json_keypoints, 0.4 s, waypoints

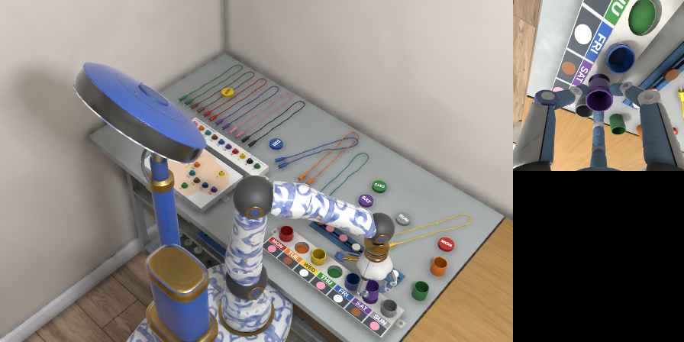R 285 -250 72, 4 -6 -100, 100 0 4, 36, tips 0 -25 146, 23 13 146, -23 14 146. Base. Camera -616 -625 1487, 52 46 -73, 68 -74 2
{"arm": {"points": [280.3, -241.8, 191.2, 257.0, -249.5, 70.4, 313.1, -249.5, 72.7], "thumb": [0.0, -24.7, 145.6], "index": [23.4, 13.4, 145.8], "middle": [-22.9, 13.6, 145.9]}, "base": [0.0, 0.0, 0.000]}

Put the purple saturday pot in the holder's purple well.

{"arm": {"points": [281.1, -243.0, 175.8, 265.2, -250.5, 55.3, 306.5, -250.5, 56.9], "thumb": [0.0, -15.8, 142.3], "index": [10.3, 6.6, 140.5], "middle": [-10.2, 6.4, 140.8]}, "base": [0.0, -0.4, 0.000]}
